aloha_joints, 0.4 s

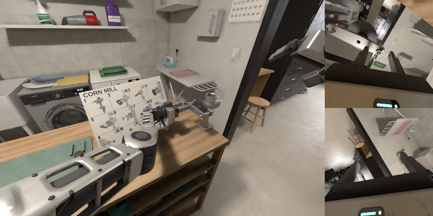R joints 69 38 -26 103 37 -91 51, 596 -270 1264, 88 0 -47, 18 93 33, 110. L joints 67 -23 84 42 20 -69 -96, 712 48 1009, 67 -74 1, 72 65 -24, 54. Torso joints 458. Base. Head 14 32. Camera 127 21 1353, 82 20 -53, 24 -97 0
[1.164, -0.395, 1.472, 0.732, 0.349, -1.209, -1.678, 0.49, 1.197, 0.660, -0.461, 1.796, 0.643, -1.585, 0.885, 1.00, 0.458, 0.000, 0.000, 0.000, 0.243, 0.558]

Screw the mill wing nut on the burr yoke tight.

[1.222, -0.395, 1.632, 0.733, 0.223, -1.225, -0.784, 0.49, 1.194, 0.661, -0.461, 1.798, 0.642, -1.583, 0.886, 1.00, 0.459, 0.000, 0.000, 0.000, 0.241, 0.558]
